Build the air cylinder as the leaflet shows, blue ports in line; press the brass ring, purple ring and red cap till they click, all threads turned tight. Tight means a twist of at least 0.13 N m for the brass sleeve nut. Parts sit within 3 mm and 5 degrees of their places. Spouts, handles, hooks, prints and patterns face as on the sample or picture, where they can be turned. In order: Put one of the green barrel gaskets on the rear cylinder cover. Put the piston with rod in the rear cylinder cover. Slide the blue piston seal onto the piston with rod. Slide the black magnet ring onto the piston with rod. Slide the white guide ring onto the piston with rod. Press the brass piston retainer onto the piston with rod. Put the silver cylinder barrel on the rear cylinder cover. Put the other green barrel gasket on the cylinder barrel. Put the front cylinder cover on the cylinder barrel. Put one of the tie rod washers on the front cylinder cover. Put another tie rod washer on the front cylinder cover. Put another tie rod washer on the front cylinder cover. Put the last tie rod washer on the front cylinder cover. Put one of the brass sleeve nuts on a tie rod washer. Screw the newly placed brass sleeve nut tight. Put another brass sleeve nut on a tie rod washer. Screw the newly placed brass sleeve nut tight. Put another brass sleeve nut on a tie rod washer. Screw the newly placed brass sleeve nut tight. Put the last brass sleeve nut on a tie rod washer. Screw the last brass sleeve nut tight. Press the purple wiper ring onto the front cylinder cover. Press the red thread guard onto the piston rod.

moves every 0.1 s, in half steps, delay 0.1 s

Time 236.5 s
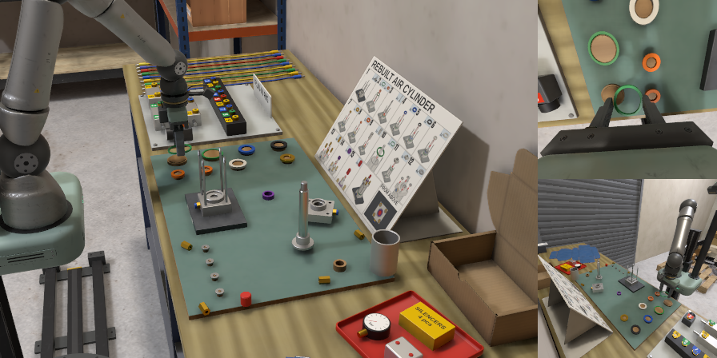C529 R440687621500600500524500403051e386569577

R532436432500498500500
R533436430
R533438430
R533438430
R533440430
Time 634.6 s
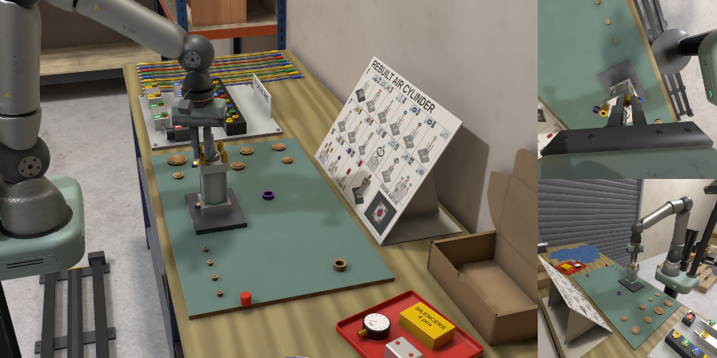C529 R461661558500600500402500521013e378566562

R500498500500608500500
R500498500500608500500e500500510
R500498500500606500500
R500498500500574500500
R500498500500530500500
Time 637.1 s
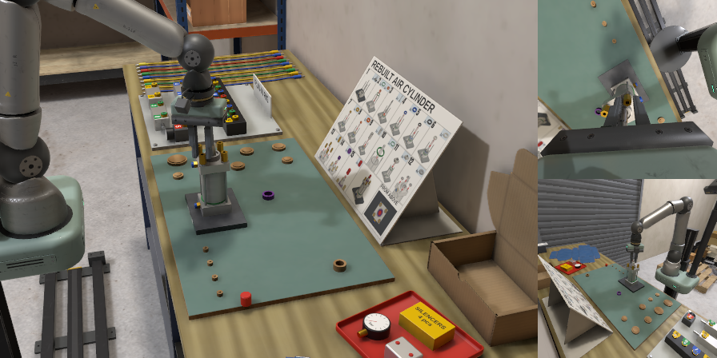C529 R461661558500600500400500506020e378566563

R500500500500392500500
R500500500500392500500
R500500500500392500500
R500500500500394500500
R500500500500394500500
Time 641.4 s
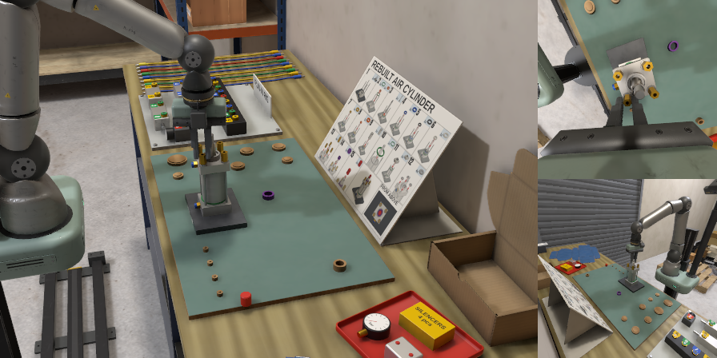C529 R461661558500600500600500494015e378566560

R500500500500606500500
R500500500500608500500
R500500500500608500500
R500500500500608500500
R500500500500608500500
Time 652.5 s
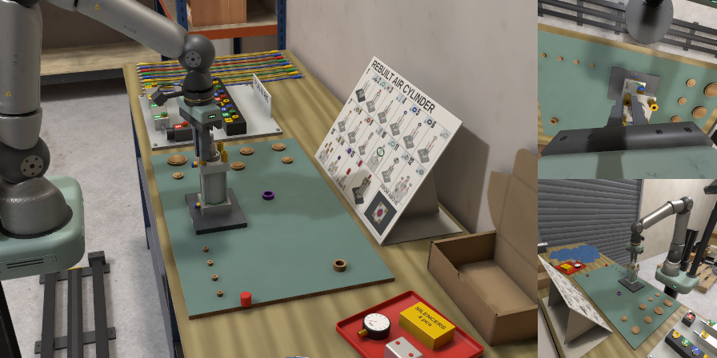C529 R461661558499600500447500585013e379566564

hold
R500500500500502500497
R500500500500506500497
R500500500500506500497
R500500500500504500506
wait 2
R500500500500502500510
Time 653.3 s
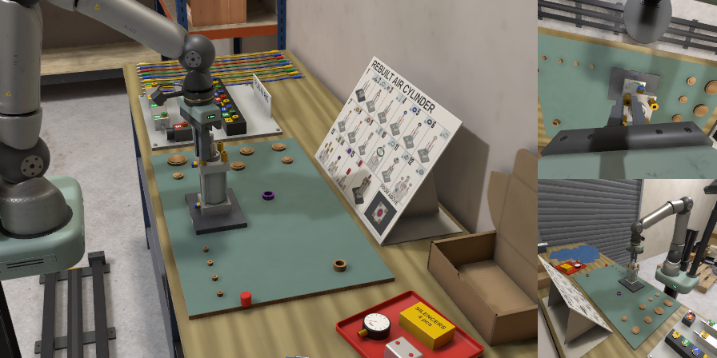C529 R461661558499600500449500586013e379567564

R500500500500502500507
hold
hold
hold
hold
R500500500500500500496
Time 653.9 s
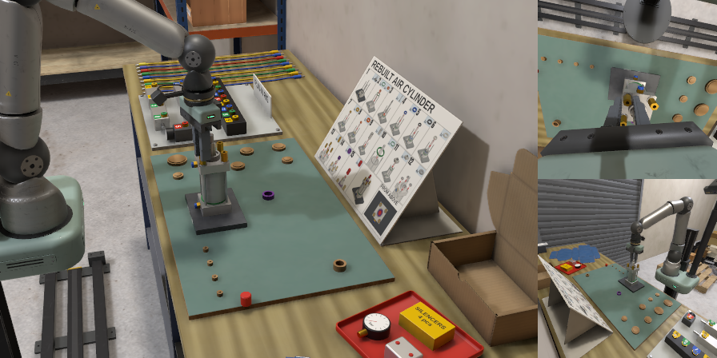C529 R461661558499600500450500587020e379567564

hold
R500500500500500500496
hold
R500500500500500500497
hold
R500500500500500500497
R500500500500502500497
R500500500500502500497
R500500500500500500497
R500500500500500500497
R500500500500502500497
R500500500500502500497
R500500500498500499506
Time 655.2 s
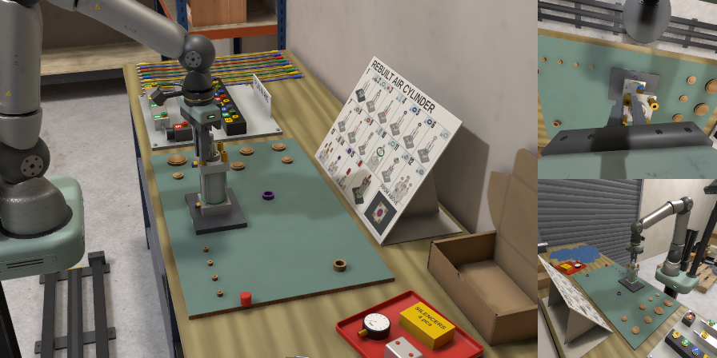C529 R461661558499600500451500587013e379567564

hold
hold
R500500500500500500510
R500500500500500500507
hold
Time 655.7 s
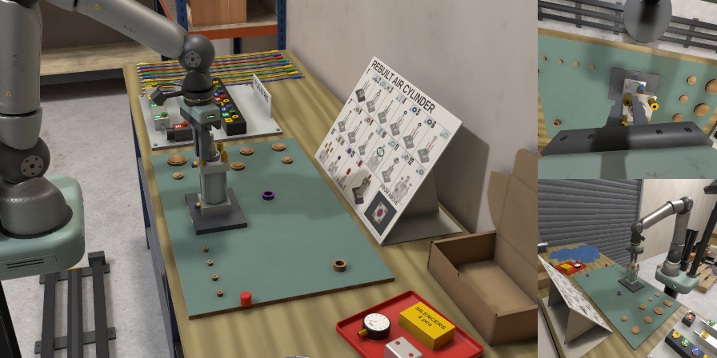C529 R461661558500600500450500587023e379566563

hold
hold
hold
R500500500500500500496
hold
R500500500500500500496
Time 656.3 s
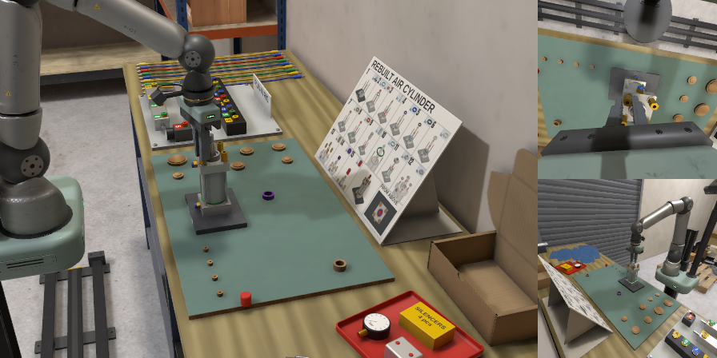C529 R461661558500600500450500587016e379566564

hold
R500500500500502500497
hold
R500500500500500500497
R500500500500500500497
R500500500500500500497
R500500500500500500497
R500500500500500500497
R500500500500502500507
hold
R500500500500500500500
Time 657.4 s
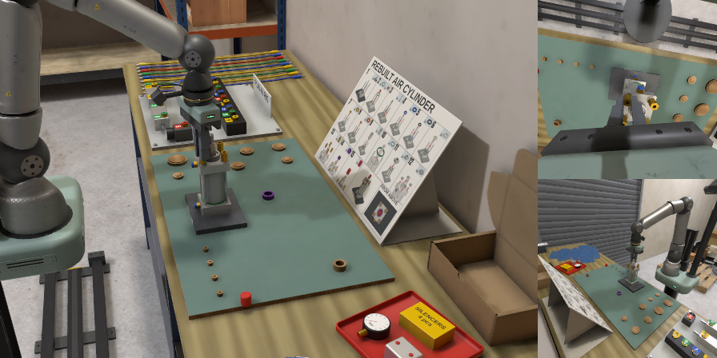C529 R461661558500600500451500587016e379566564

hold
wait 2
R500500500500500500496
hold
R500500500500500500496
hold
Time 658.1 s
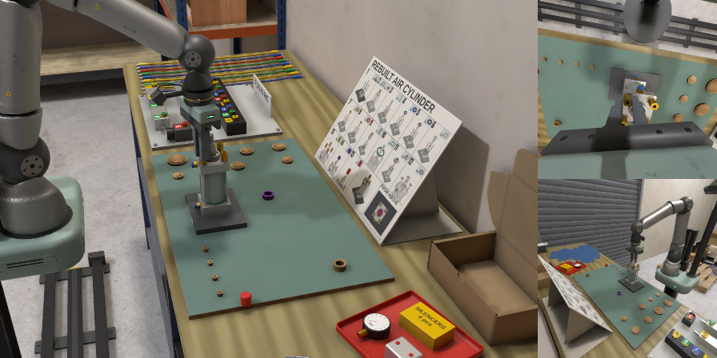C529 R461661558500600500451500587016e379566564

R500500500500500500497
hold
R500500500500500500497
R500500500500500500497
R500500500500500500497
R500500500500500500497
R500500500500502500497
R500500500500502500497
R500500500500500500506
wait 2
R500500500500500500510
R500500500500500500507
hold
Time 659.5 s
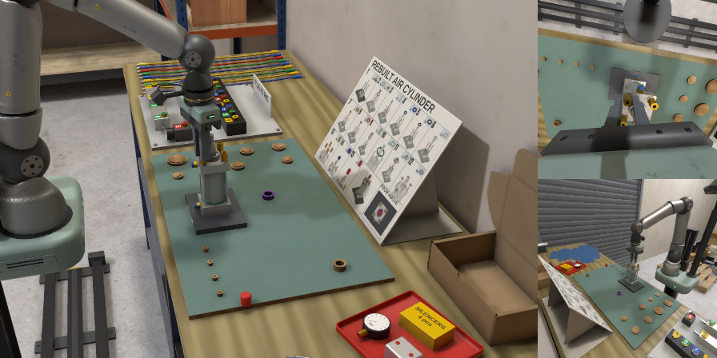C529 R461661558500600500450500587023e379566564

hold
hold
hold
R500500500500500500496
hold
R500500500500500500496
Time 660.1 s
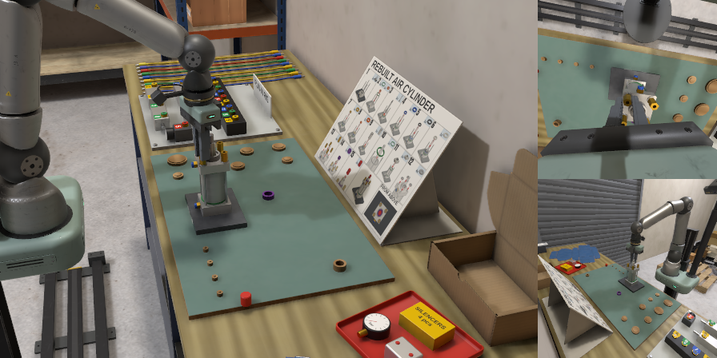C529 R461661558500600500451500587016e379566564

hold
R500500500500500500497
hold
R500500500500502500497
R500500500500502500497
R500500500500500500497
R500500500500500500497
R500500500500502500497
R500500500500502500497
R500500500500500500506
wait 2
R500500500500500500510
R500500500500500500507
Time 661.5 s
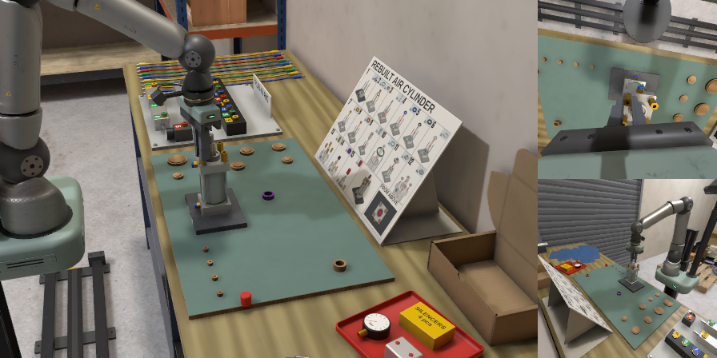C529 R461661558499600500451500587013e379566564

hold
hold
hold
hold
R500500500500500500496
hold
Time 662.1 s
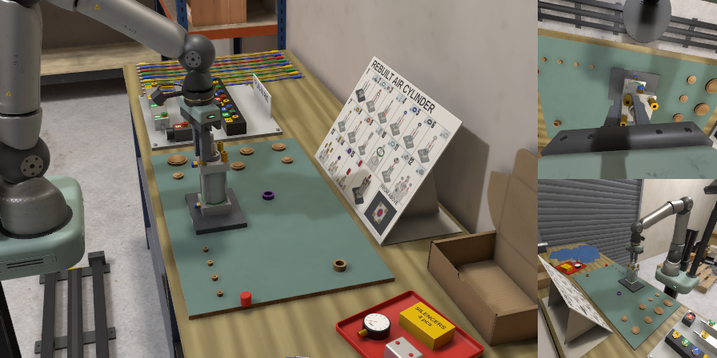C529 R461661558499600500451500587016e379567564

R500500500500500500496
hold
R500500500500500500497
hold
R500500500500502500497
R500500500500502500497
R500500500500500500497
R500500500500500500497
R500500500500502500497
R500500500500502500497
R500500500500500500506
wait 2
R500500500500500500510
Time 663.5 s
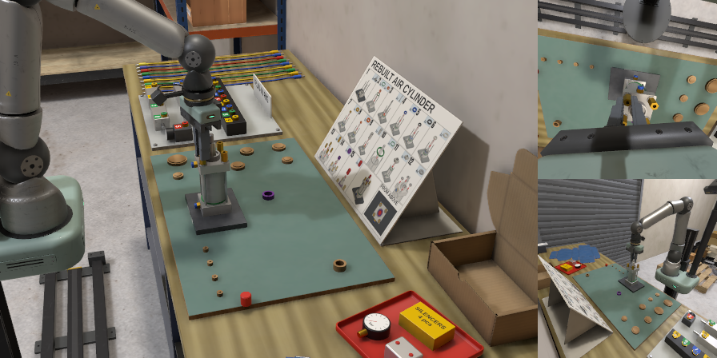C529 R461661558499600500451500587013e379567564

R500500500500500500507
hold
hold
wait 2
R500500500500500500496
hold
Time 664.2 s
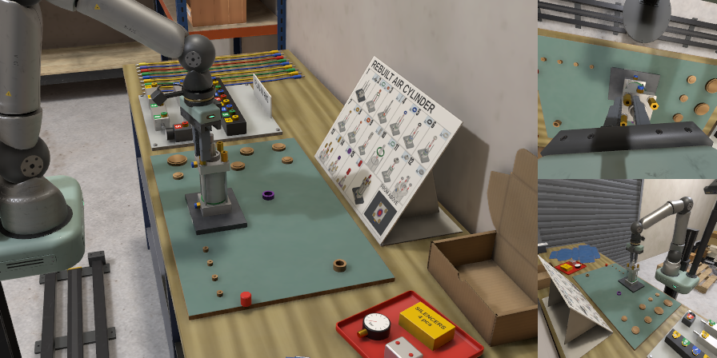C529 R461661558499600500451500587020e379567564

R500500500500500500496
hold
R500500500500500500497
hold
R500500500500502500497
R500500500500502500497
R500500500500500500497
R500500500500500500497
R500500500500500500497
R500500500498500499507
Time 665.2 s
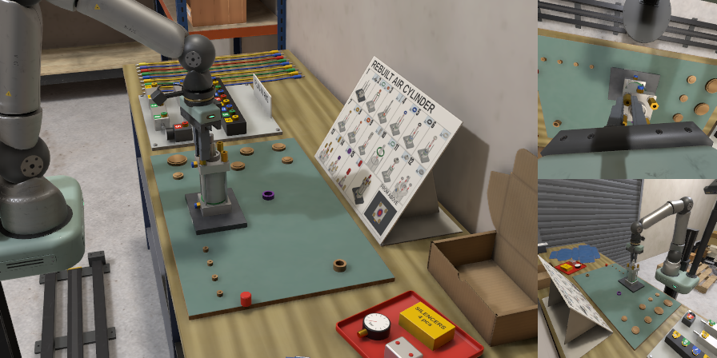C529 R461661558499600500451500587013e379567564

hold
hold
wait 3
R500500500502502501496
hold
R500500500500500500496
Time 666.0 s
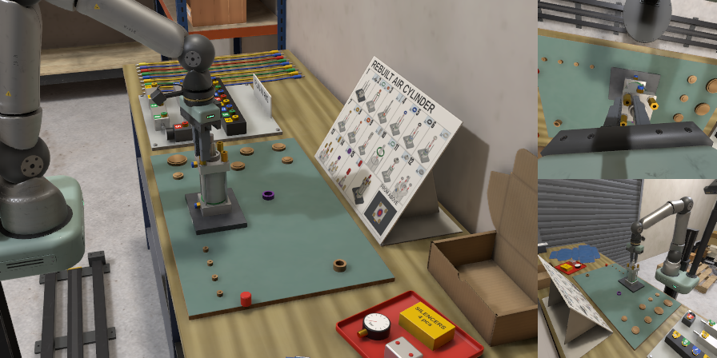C529 R461661558500600500451500587016e379566564

hold
R498500499500500500497
hold
R500500500500500500497
R500500500500500500497
R500500500500500500497
R498500499500500500497
R498500499500502500497
R500500500500502500497
R500500500500500500497
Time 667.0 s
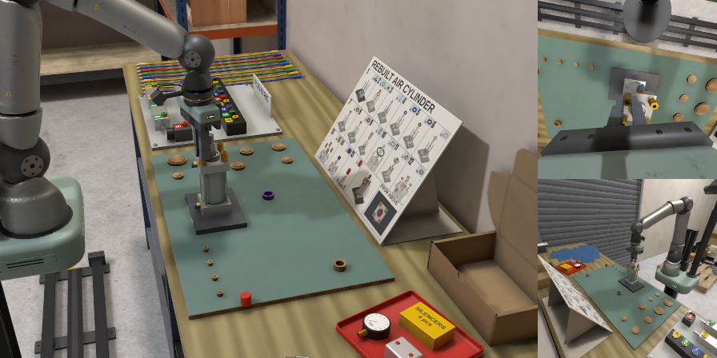C529 R461661558500600500451500587013e379566563

R500500500500500500497
R500500500500500500510
R500500500500500500507
hold
hold
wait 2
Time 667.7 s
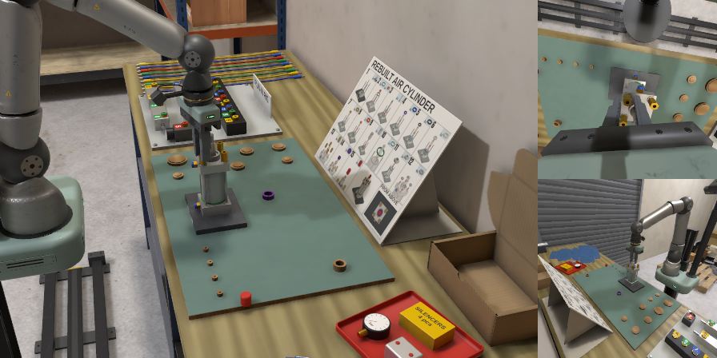C529 R461661558500600500451500587023e379566563

hold
hold
hold
R500500500500500500496
hold
R498500499500500500496
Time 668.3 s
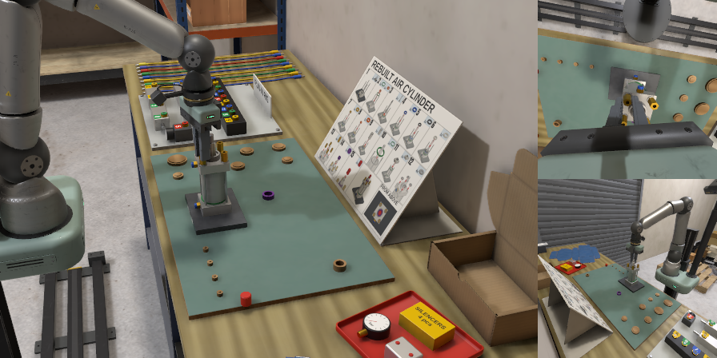C529 R461661558500600500451500587016e379566563

hold
R500500500500502500497
hold
R500500500500500500497
R500500500500500500497
R500500500500502500497
R500500500500502500497
R500500500500502500497
R500500500500502500497
R500500500500502500497
R500500500500500500507
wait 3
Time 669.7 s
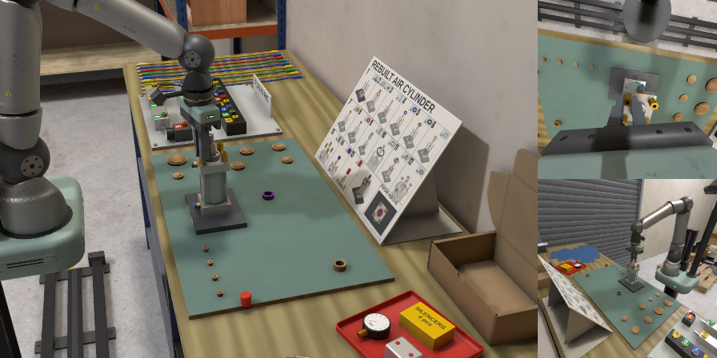C529 R461661558500600500451500587013e379566563

hold
hold
hold
hold
R498500499500488500500
R500500500500448500500
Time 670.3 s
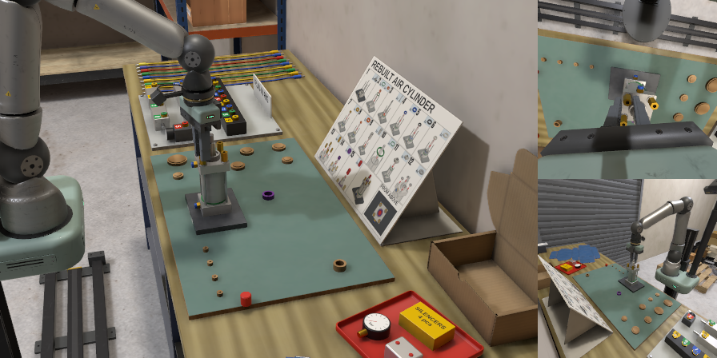C529 R461661558500600500450500587020e379566563

R500500500500412500500
R500500500500396500500
R500500500500394500500
R500500500500396500500
R500500500500396500500
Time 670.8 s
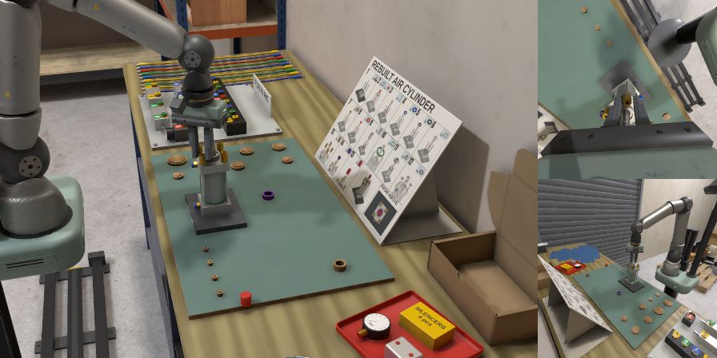C529 R461661558500600500402500519020e379566563

R500500500500394500500
R500502500500394500500
R500502500500396500500
R500500500500396500500
R500500500500396500500
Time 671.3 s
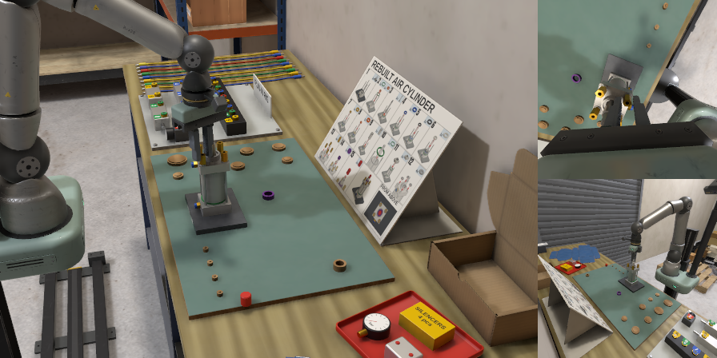C529 R461661558500600500432500427020e378566562

R500500500500396500500
R500500500500394500500
R500500500500394500500
R500500500500396500500
R500500500500396500500
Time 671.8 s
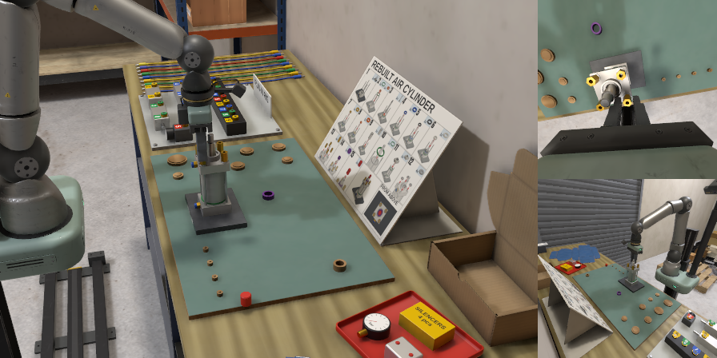C529 R461661558500600500525500403020e378566561

R500500500500394500500
R500500500500394500500
R500500500500396500500
R500500500500396500500
R500502500500394500500
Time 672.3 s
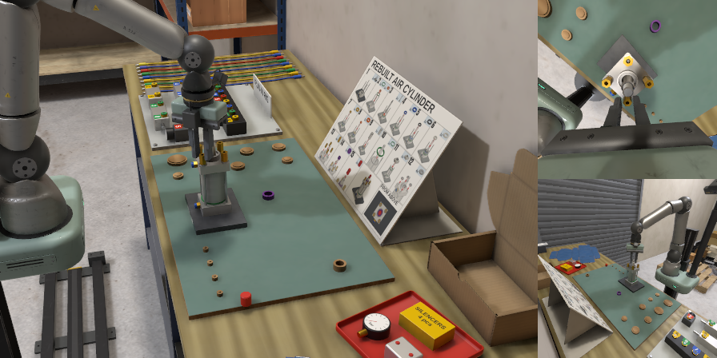C529 R461661558500600501595500469020e378566561

R500502500500394500500
R500500500500396500500
R500500500500396500500
R500500500500394500500
R500500500500408500500
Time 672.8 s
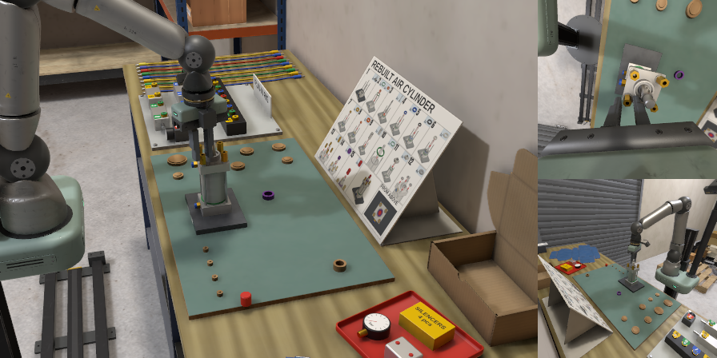C529 R461661558499600500577500564020e379566560

R500500500501448498500
hold
hold
hold
R500500500500500500496
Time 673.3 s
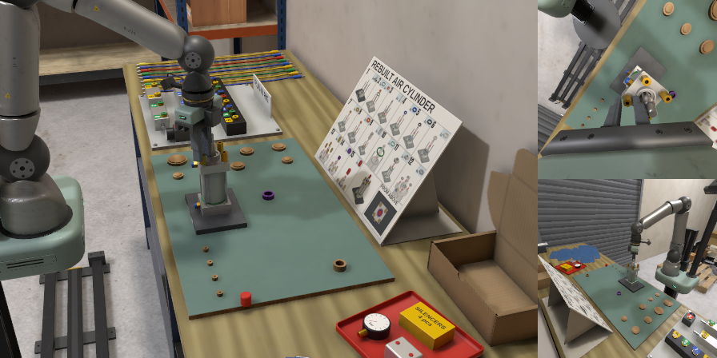C529 R461661558500600500552500586020e379566560

hold
R500500500500500500496
hold
R500500500500502500497
hold
R500500500500514500497
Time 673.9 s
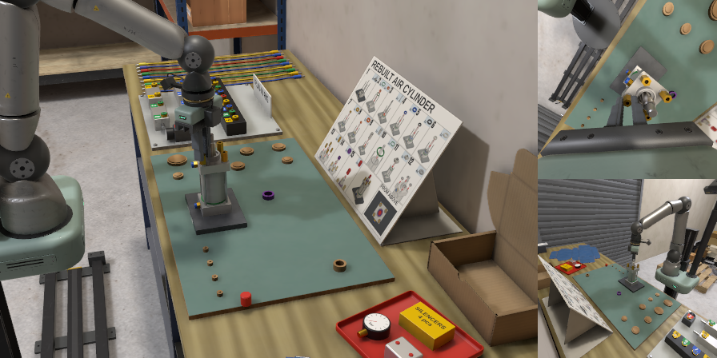C529 R461661558500600500552500586013e379566560

R500500500500552500497
R500500500500580500500
R500500500500568500500
R500500500500546500500
R500500500500536500500
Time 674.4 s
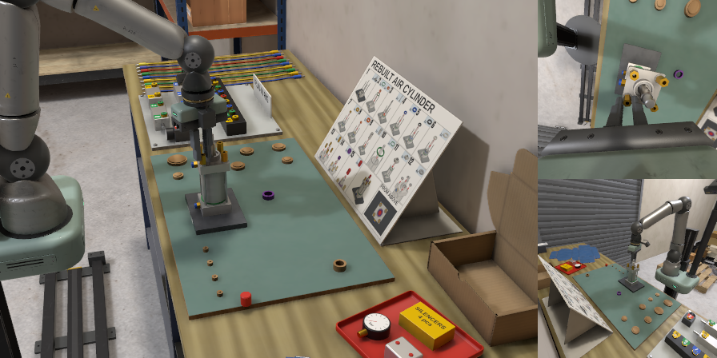C529 R461661558500600500586500552015e378566560

R500500500500534500500
R500500500500534500500e501500508
R500500500500544500500
R499500502499568502500
R500500500500592500500
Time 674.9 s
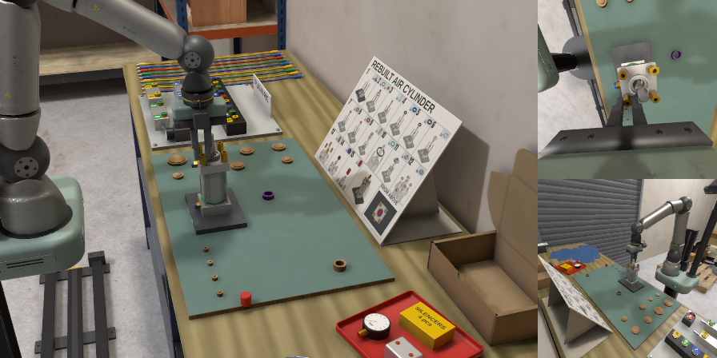C529 R461661558500600500599500514014e378566561

R500500500500602500497
R500500500500604500500
R500500500500604500500
R498500499500596500500
R500500500502568501500
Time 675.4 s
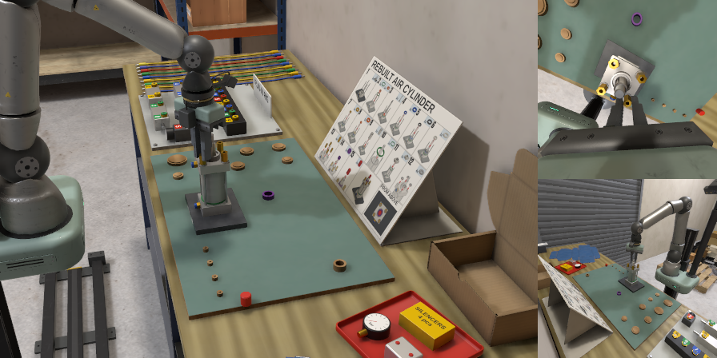C529 R461661558500600500568500427014e378566561

R500500500500544500500
R500500500500536500497
R500500500500534500500
R500500500500536500500
R500500500500544500500
